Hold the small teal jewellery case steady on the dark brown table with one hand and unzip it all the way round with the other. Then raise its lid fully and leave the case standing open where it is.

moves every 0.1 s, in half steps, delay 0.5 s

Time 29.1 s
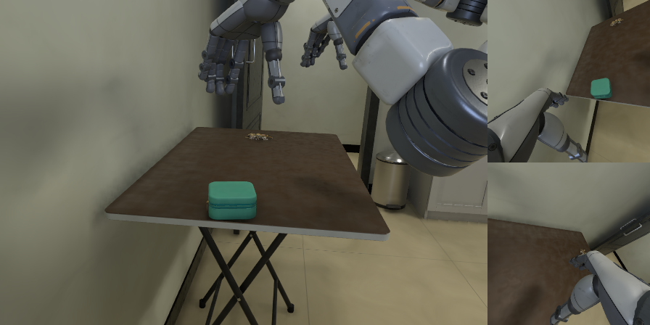C517 R548513482501600500437500578096t515488623i521606624m504606625r487607622l472604602e629477480 L502518384500600501562501421096t515512623i521394624m504394625r487393622l472396602e542515323

hold
Rt507504501i500503499m500501500
Rt537527501i501509496m500509499r500504499
Rt558557487i503525486m500522495r499513495l497504497
Rt550582467i505530479m500539482r497528485l494509493 L500500500
Rt510587453i505527478m500535479r496531480l490516486
Rt485561464i503516485r496521484l491516485
Rm501509492r498511489l494511489
Rt489510495l497505494
Rt496503499i500503497r500499501l499501498
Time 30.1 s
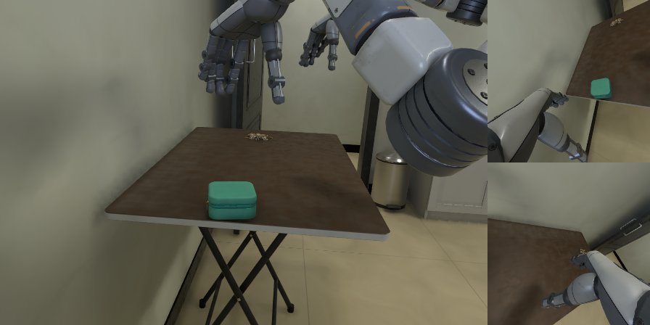C517 R548513482501600500437500578089t553512624i522615620m504617624r487612620l471605602e629477480 L502518384500600501562501421096t515512623i521394624m504394625r487393622l472396602e542515323

Rt525486496r502488511l504491508
Rt528484494r503488511l505492508
Rt527482493r502487510l503491508
Rt523480491r500486509l498488508
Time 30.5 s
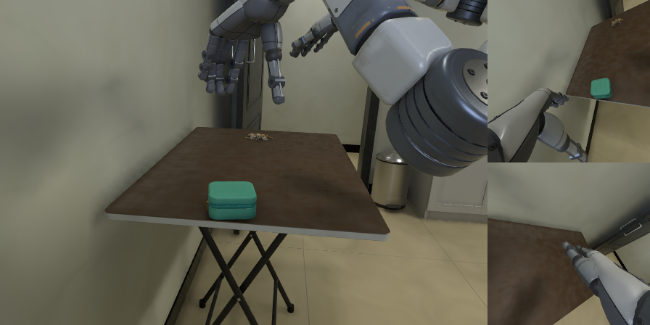C517 R548513482501600500437500578033t563599577i527642600m504652603r483642600l462620589e629477480 L502518384500600501562501421096t515512623i521394624m504394625r487393622l472396602e542515323

Rt520479492r497485509l494487508
Rt516481493r495484508l494486507
Rt514480492r496484506l495486506
Rt513478490r499484505l496485505
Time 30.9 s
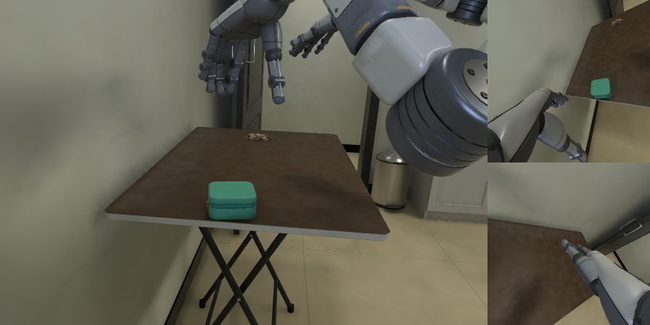C517 R548513482501600500437500578042t578592573i527643598m505654602r484635607l465613596e629477480 L502518384500600501562501421096t515512623i521394624m504394625r487393622l472396602e542515323

Rt511476489r501484504l499486504
Rt509474488r502484503l502486503
Rt507473488r502484502l504487502
Rt504474488r502484501l504487501
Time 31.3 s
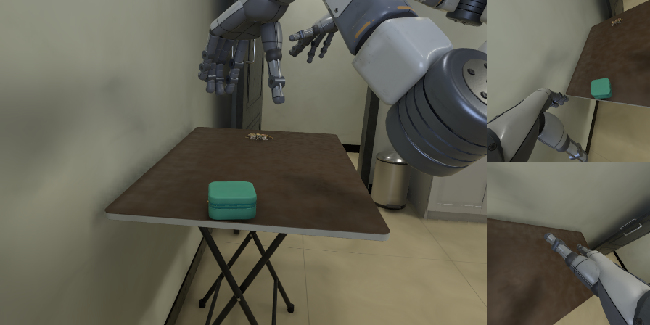C517 R548513482501600500437500578062t602571564i527643598m505654602r483619617l461600604e629477480 L502518384500600501562501421096t515512623i521394624m504394625r487393622l472396602e542515323

Rt502474487r502484500l504487500
Rt500477488r502484499l505487499
R497504493495500503500r502485497l505487498
R494510480487500505500r502485496l505487497
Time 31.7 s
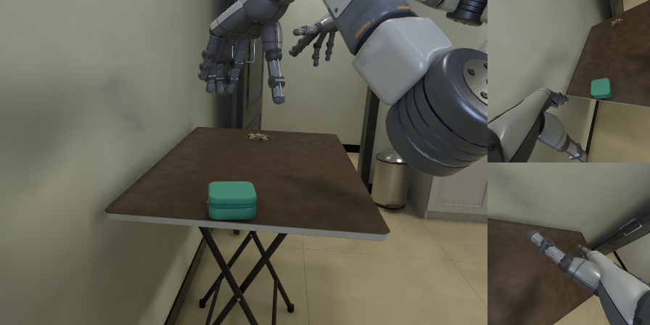C517 R548513482501600500437500578093t619541551i527643598m505654602r482596624l458580611e629477480 L502518384500600501562501421096t515512623i521394624m504394625r487393622l472396602e542515323

R488518467478502508500r502485495l505488496e502508502
R485522454469504510500r502486495l505488495e502506502
R483524441461506512500r502486494l504488495e500508502
R482524429450508514500t499494497r502487493l504489494e503516505
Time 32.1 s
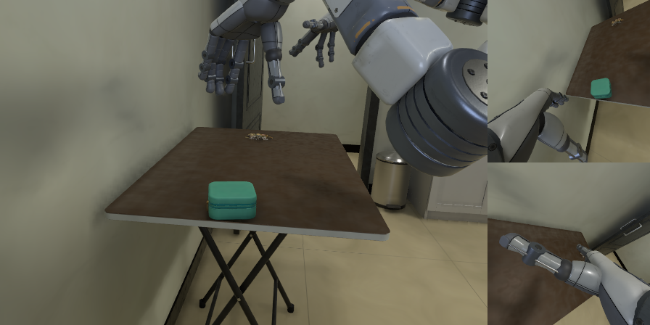C517 R548513482501600500437500578096t623509536i527643598m505654602r484575625l463563612e629477480 L502518384500600501562501421096t515512623i521394624m504394625r487393622l472396602e542515323

R480520418442512515500r502488492l503491494e501518504
R480512408432516513500r502488491e503520505
R483504403424520511500r502489491l501496496e505526507
R484492399415524507500r501490490l501497496e509530508
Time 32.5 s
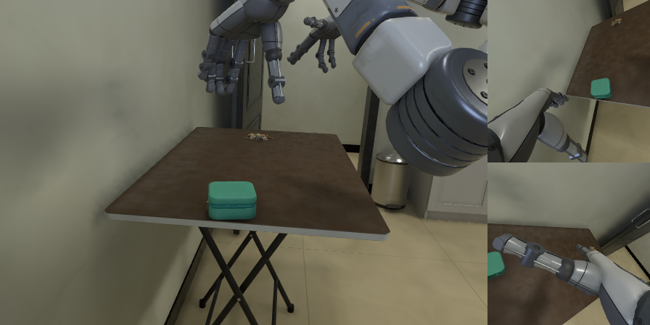C517 R545516475495599485438509578096t623506535i527643598m505654602r487556619l470547607e629479481 L502518384500600501562501421096t515512623i521394624m504394625r487393622l472396602e542515323

R486478401406530501500r501491489e503526505
R486466407397534493500r501493490l501498497e509530506
R486454420393538486500r501496492l501498496e507530506 Le500498500
R486444438388542477500r500498494e509530506
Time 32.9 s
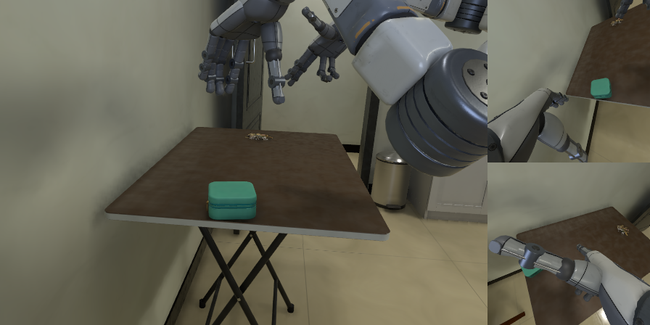C517 R541520456483583446443536574096t622503533i527643598m505654602r490540609l474535600e629483481 L502518384500600501562501421096t515512623i521394624m504394625r487393622l472396602e542516323

R484442458382542468500r500499495l501499497e507536504
R482446480379542461500r500500495l501499496e511534504
R478454499377542452500r500500495l498499496e510536502
R476468518374540446500r500500495l497499496e512536502
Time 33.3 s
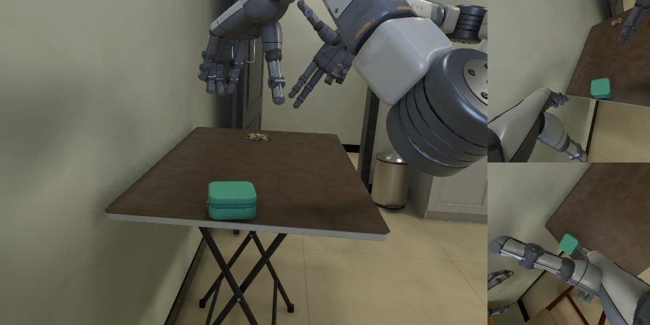C517 R537514433466531411457579544096t622503533i527643598m505653602r491527596l476531596e630489483 L502518384500600501562501421096t515512623i521394624m504394625r487393622l472396602e542515323

R477484532375536442500r500500495l497499496
R479506541380532438500r500501495l497499496
R481526543384530437500r500501496l497499496
R485544542387530436500r500501496l497500496
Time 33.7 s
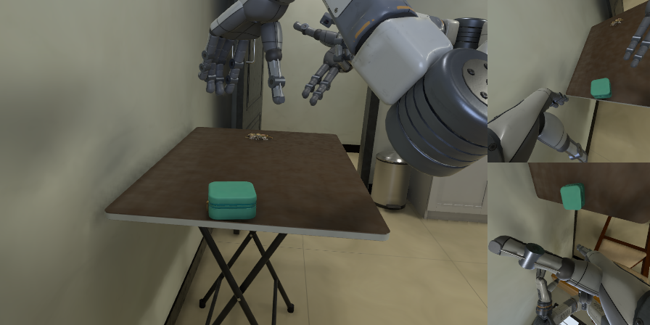C517 R533499424438470428482595475096t622503533i527643598m505653602r491526588l478529590e632495484 L502518384500600501562501421096t515512623i521394624m504394625r487393622l472396602e542515323

R492558539389528434500r500501496l497500496
R500570529396526438500r500501496l497500497
R506574520404524439500r500502496l498501496
R512576511412522443500r500502496l498501497
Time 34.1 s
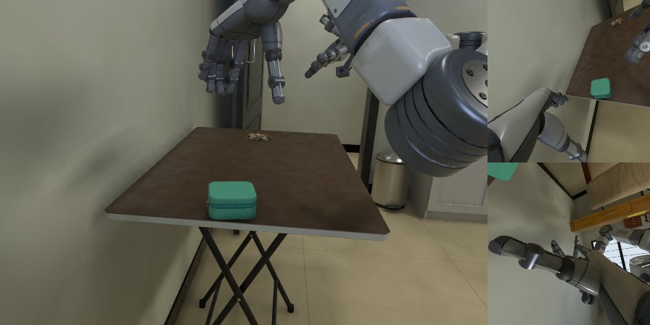C517 R527495430410461480498551414096t622503533i527643598m505653602r491526583l478527584e634503484 L502518384500600501562501421096t515512623i521394624m504394625r487393622l472396602e542516323

R518576504419522447500r500502496l498501497
R521570496430520451500r500502496l498501496
R522562492438518455500r500502496l498501496
R523554488449514461500r500502496l498501496
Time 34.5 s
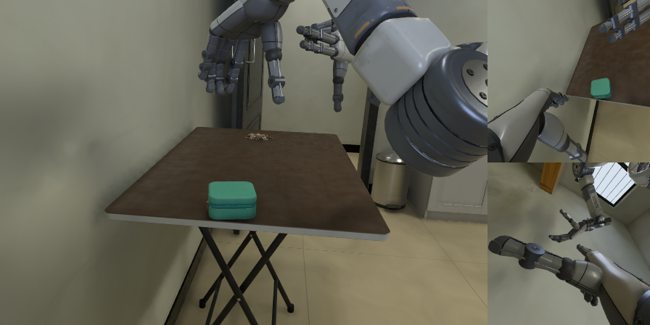C517 R524509441403518517478466409096t622503533i527643598m505653602r491528577l477526577e637510483 L502518384500600501562501421096t515512623i521394624m504394625r487393622l472396602e542516323

R521544488457512469500l498502497
R518534491468510475500l499502497
R514524493477508481500l499502497
R507514493488504489500l499502497
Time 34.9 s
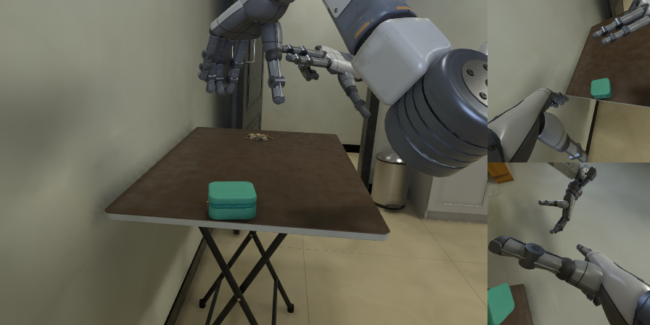C517 R528527442422563506444437446096t622503533i527643598m505653602r491530572l476527571e639514483 L502518384500600501562501421096t515512623i521394624m504394625r487393622l472396602e542516323

R503504496495502497500l499502497
Rl499502497
hold
hold
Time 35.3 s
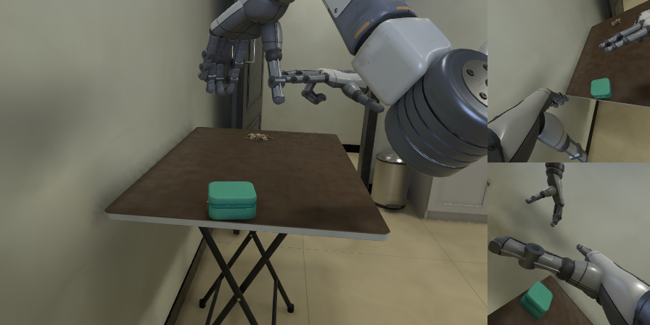C517 R534538439441580489424440474096t622503533i527643598m505653602r491532568l475529566e640516482 L502518384500600501562501421096t515512623i521394624m504394625r487393622l472396602e542516323

R494508507503498495500 L496524509507506497500t500496501i500505501m500505500r500505500l500503502
R487516514504496489500 L492548521512512492500
R480524518505496485500 L487570532517518489500i500507501m500505500r500505500l500503502
R476528519506496483500 L484582540521520488500t500494500m500505500r500505500l500504502
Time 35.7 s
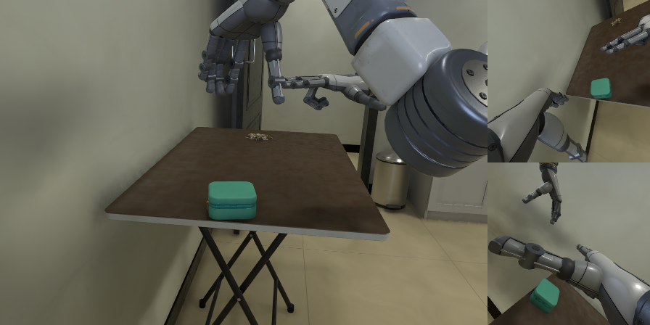C517 R535540438444582485421442479096t622503533i527643598m505653602r491532568l474532561e641517482 L502518384500600501562501421096t515512623i521394624m504394625r487393622l472396602e542516323

R475530521506496481500 L481586545521522486500t500494501m500501500
R475530523506496481500 L475580552517522485500t500483502i500507501m500504500r500503500
R479526522506496483500 L472556556509518488500t500495501i500502500m500502500
R482522519505498485500 L470532557502516490500t500488501i500506501m500505500
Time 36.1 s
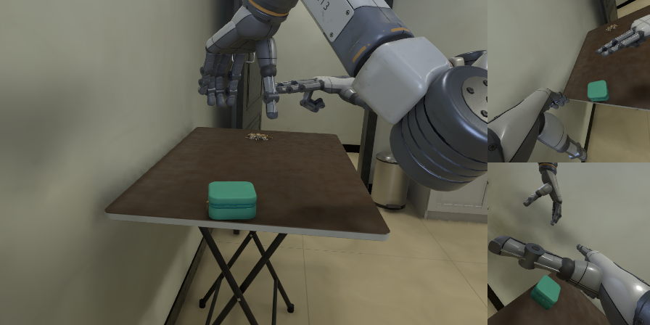C517 R533542440449585486418447477096t622502533i527643598m505653602r491532568l473532560e639513483 L501525387504600506557503418095t515508624i521399625m504398625r488398622l472398604e543519323

R484518517505498487500 L468520555496514491500t500508498i500497499m500501500
R487518516504498489500 L470508549491510492500
R487516512502498490500e480506486 L471496543491506494500t500509499m500498500
R488514510502498490500 L473490541489506494500m500499500e468498577
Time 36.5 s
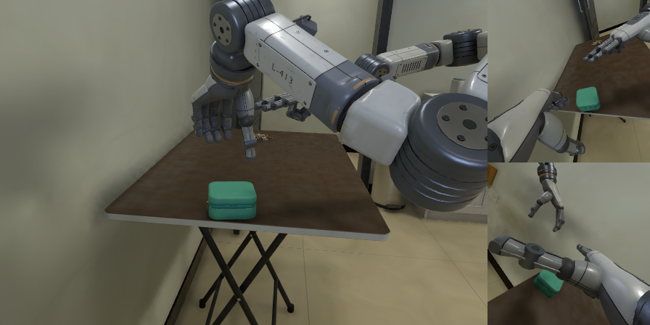C517 R529548444461591488413459472096t622502533i527643598m505653602r491532568l473532560e630501482 L497541397515597517545509411083t515500625i521404626m504401625r488402622l472402606e544524326

R489514512504498493500 L473492541487506493500t500501500i500499500
R489520512504498491500 L472492547485508493500
R485516513504498489500 L467484552485508495500
R485518511502498488500 L469484551485508495500
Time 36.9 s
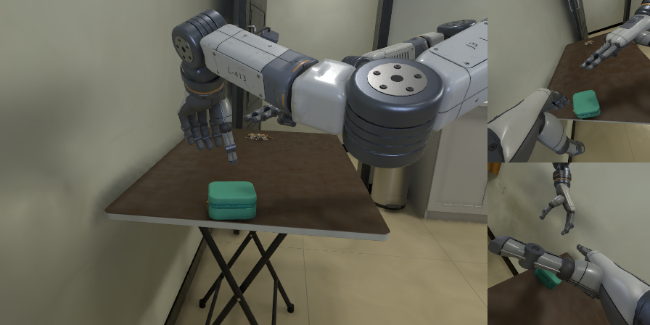C517 R526554448471595492410470469096t622502533i527643598m505653602r491532568l473532560e624497479 L490546409525596512536502407082t515501624i521404625m504404625r488402622l472402606e534517335

R487516512504498491500 L475486542487506495500
R493510507503498495500 L484488527490504498500
R497504504 L491494512
hold
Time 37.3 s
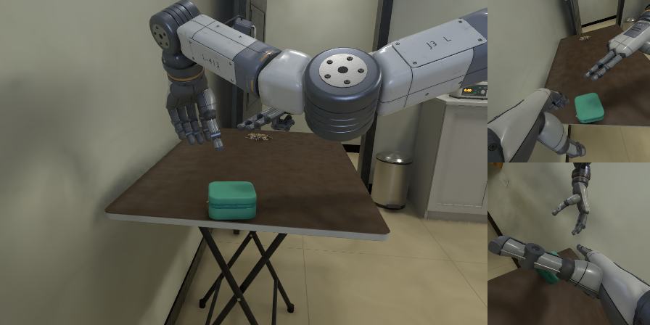C517 R523557451478597494408477467096t622502533i527643598m505653602r491532568l473532560e620500476 L484544418531595500530490405085t515503624i521403625m504403625r488402622l472402606e527516354

hold
hold
Lt500486500m500514500r500513500l500509503
Lt500472500m499513501r499516501l497514505
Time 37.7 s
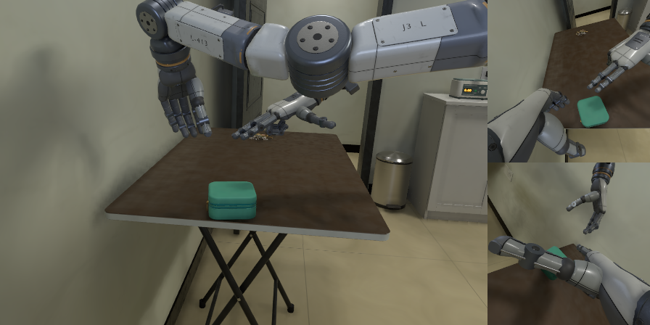C517 R521560453484599495408484465096t622502533i527643598m505653602r491532568l473532560e616502471 L480541425534594491526481405085t515503624i521403625m504403625r488402622l472402606e523506373

Lt498469501m498511502r496514501l497515504
Lt501466495m500515497r498516498l498515503
Lt505464488m501515497r500515498l499515502
Lt507466484m501515496r502515497l501514501
Lt507470480m501514495r502514496l503514499
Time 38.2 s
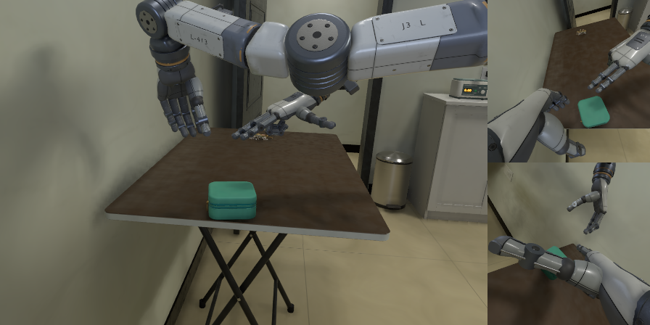C517 R521560453484599496408483465096t622502533i527643598m505653602r491532568l473532560e615502471 L480541425533594491526481405081t515500625i521403625m504406625r488406622l472404606e523506374

Lt506474477m501514494r502514495l504513499
Lt505479478m501513493r502513494l505513498
Lm500512492r501513493l505512497
Lm500512492r501512492l505512496
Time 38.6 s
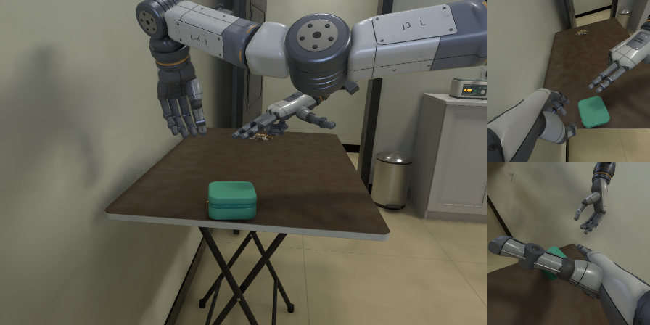C517 R521560453484599496408483465096t622502533i527643598m505653602r491532568l473532560e616502471 L480541425533594491526481405028t516458621i521403625m504427624r485428621l468424611e523506374

Lm500511491r502511492l505512495
R500502500 Lt501498499m501510490r502510491l505511494
R500510500e498506500 L500510500t500499498m500509490r502510491l504511494e500506502
R500526500e498520500 L500526500t503499497m500508489r502509490l507507495e500522502
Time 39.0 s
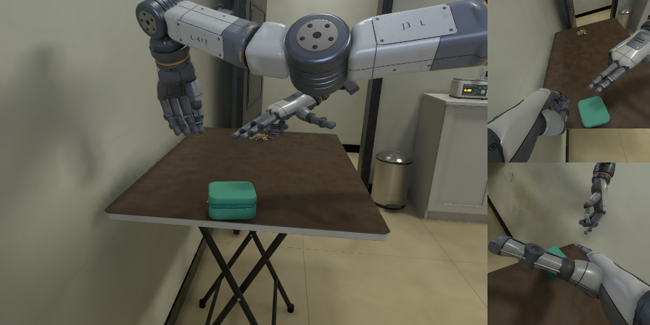C517 R521560453484599496408483465096t622502533i527643598m505653602r491532568l473532560e616502471 L480541425533594491526481405000t524422595i521403625m505444617r488445615l473442611e523506374

R500542500e498538498 L500542500t504499497m500508489r501508490l507506495e500536502
R500544500e498540498 L500542500t504499498m500506489r501507489l507505495e500538500
R500534500e500534500 L500534500t504500498m500503491r500506490l508503496e500532500
R500528500e500530500 L500528500500500500500t504500498m500501493r500503492l506499498e498528500
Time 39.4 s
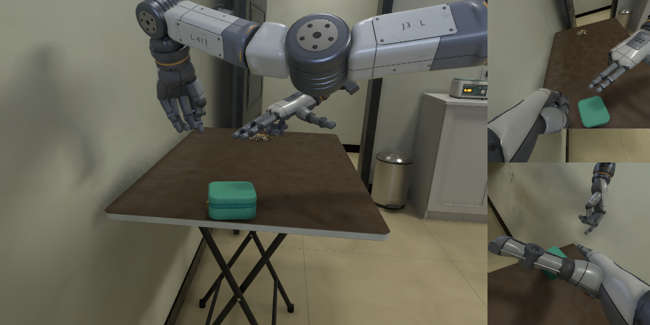C517 R521560453484599496408483465096t622502533i527643598m505653602r491532568l473532560e616503471 L480541425533594491526481405000t527418590i521402625m505458606r490460605l475457605e523506374

R500530500e500530502 L500530500t498500499m500499495r500501494l504500497e498530502
R500524500e500526502 L500524500t495499500m500499495r500500495l504500497e498530502
Re502514502 Lm500499496r500500495l504500497e496516499
Lt496499500m500498496r500499495l504501497
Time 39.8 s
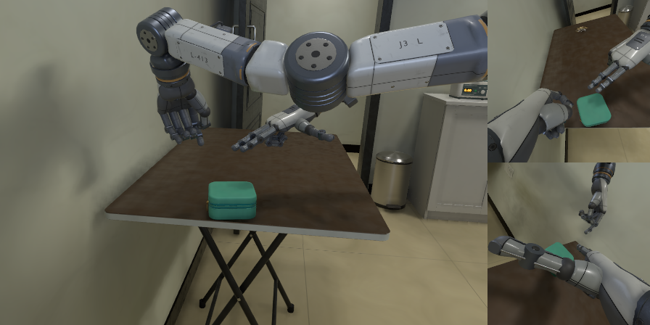C517 R521567453484599496408483465096t622502533i527643598m505653602r491532568l473532560e615509471 L480549425534594491526481405000t531417589i521402625m505469592r492471592l477467599e524512374

Lt497499499m500498496r500499495l504500497
Lt497499499m500498496r500499496l503500497
Lr500499496l503500497
R498504498 L500502500r500498496l503500497
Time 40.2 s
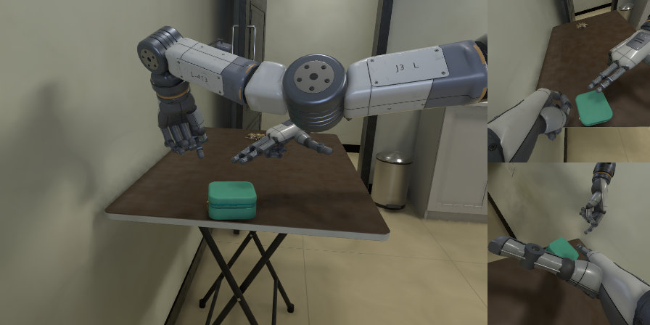C517 R521574453484599496408483465096t622502533i527643598m505653602r491532568l473532560e615515471 L480555425534594491526481405000t531417588i521403625m505469583r492473583l482467596e523519374

R491514496 L500506500r499498496l503500496
R483524494e486534477 L500512500r499498496l503500496
R477534491e478538467 L500516500r499498496l503500496
R479538492 L502518498r500498496l503500496
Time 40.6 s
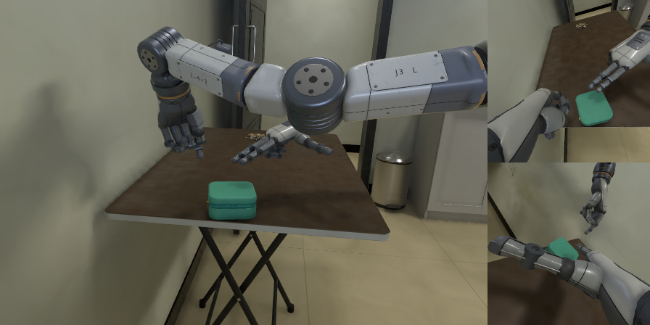C517 R521574453484599496408483465096t622502533i527643598m505653602r491532568l473532560e615516471 L480555425534594491526481405000t528418589i520402625m505466577r492472576l483468592e523519374

R489534496 L502518498l503500496
R498534500 L500518498r500499498l503500495
R505540503 L502518500l503500495
R507548504 L502518500l503500495
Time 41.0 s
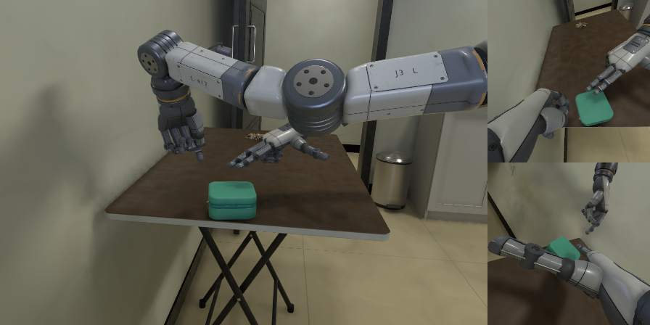C517 R519576452484599496408483465096t622502533i527643598m505653602r491532568l473532560e614519469 L480556425534594491526481405000t527418589i520401625m505466577r491470572l483469588e523520374

R511554504 L500516500l503500495
R513560505501500494500m499495505 L498514500l503500495
R515564505m499494508 L498512500l503500495
R515560505 L498510502l502500495
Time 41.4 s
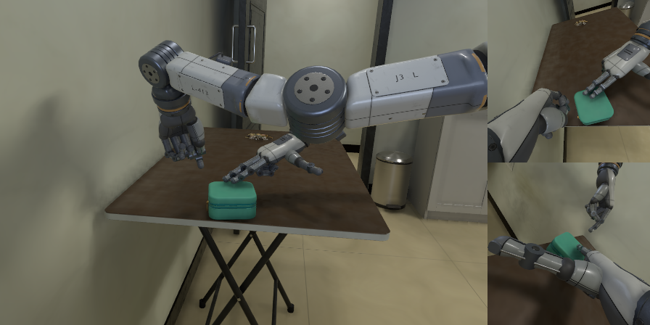C517 R517585451484599495408483465096t622502533i527643598m505654602r491532568l473532560e610525463 L480561425534594491526481405000t527418589i520401625m505466577r491467567l484469584e524522373

R516552503 Ll502500495
Ll502500495
R514542503 Ll502500495
Ll501500496
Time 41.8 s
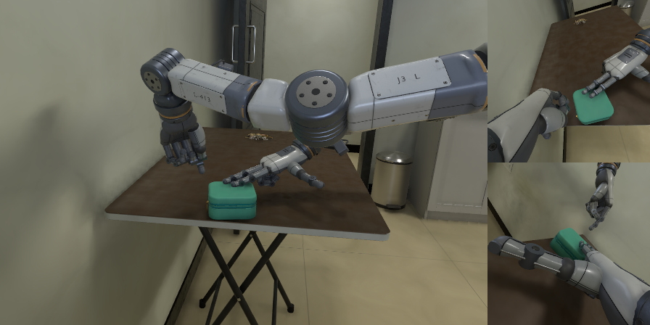C517 R517591452477597493409476466096t622502533i528651586m506663589r491532568l473532560e612531462 L480563425533594491526481405000t527418589i520401625m505466577r491467566l484470580e524523373

Ll501500496
Ll501499496
Ll501499496
L496504501l501499496
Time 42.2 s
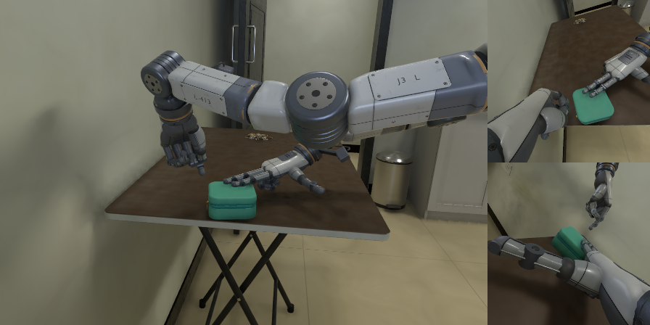C517 R517593452474596492410473466096t622502533i527654581m506665585r491532568l473532560e613534461 L480564425533594491526481405000t527418589i520401625m505466577r491467566l483470575e524524373

L494506501l501499496
Ll501499496
Ll501498497
Ll501498497
Ll500498497
L498512502l500498497
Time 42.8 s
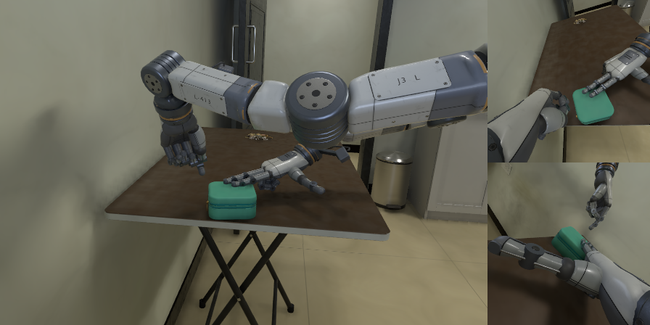C517 R517593452474596492410473466096t622502533i528654581m506665585r491532568l473532560e613534461 L480564425533594491526481405000t527418589i520401625m505466577r491467566l482470569e524524373

L500524500l500498497
L501538496l500498497
L501548494
L501548496
L502544498l501500500
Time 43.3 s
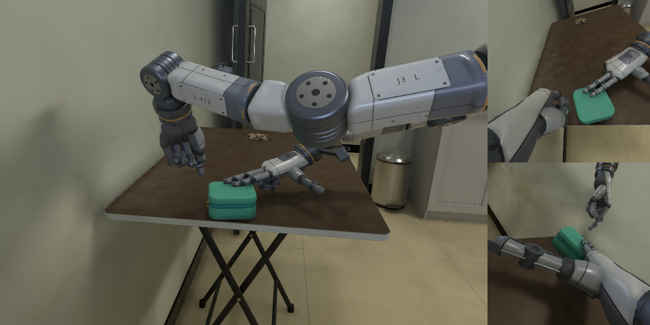C517 R517593452474596492410473466096t622502533i528654581m506665585r491532568l473532560e613534461 L480565425533594491526481405000t527418589i520401625m505466577r491467567l481467564e524524373

L502534498502498500500
L505524497
L505512495
L507506495
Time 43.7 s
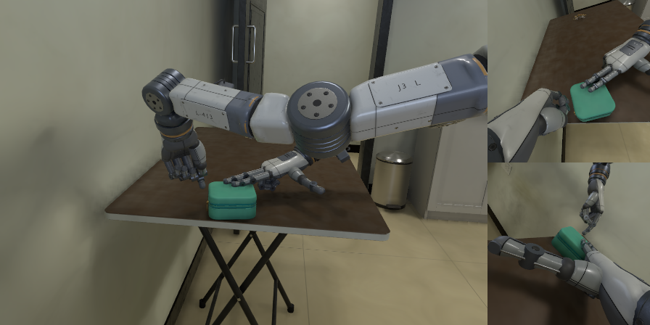C517 R517593452474596492410473466096t622502533i528654581m506665585r491532568l473532560e613534461 L481572424533594491526481405000t527418589i520401625m505466577r491467567l480465561e525527372

L504504499
hold
hold
L500506490502500500500
